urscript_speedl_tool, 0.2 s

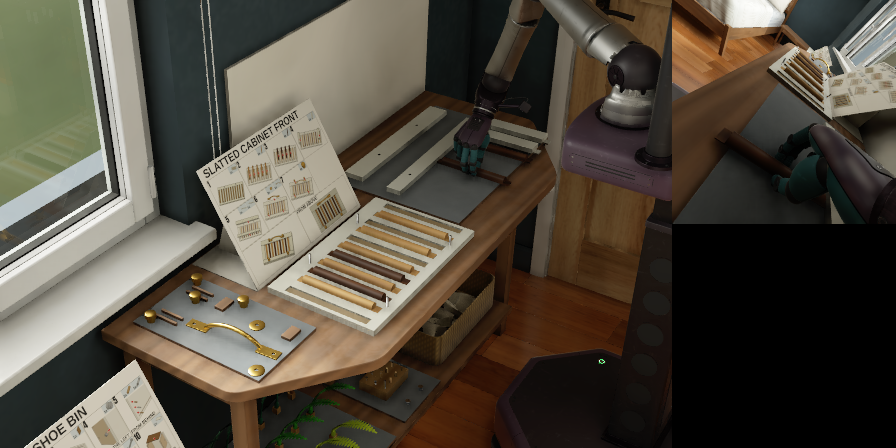R 349 1358 2317, -2 100 -2, -58 -3 -81, 17, tips 15 30 125, 24 62 126, 6 62 125, -10 40 66, -21 39 59. Base. Camera 1382, -1 55 83, 100 1 0

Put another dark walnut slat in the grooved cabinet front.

speedl(in_tool([0.001, 0.003, -0.031, 0.00, 0.00, 0.00]), a=5)
rq_move(251)
set_thumb([0.002, 0.015, -0.005])
set_index([0.001, -0.007, -0.002])
set_middle([0.000, -0.005, -0.003])
set_ring([0.000, 0.000, -0.008])
set_little([0.002, 0.000, -0.008])
set_base([0.000, 0.000, 0.00])
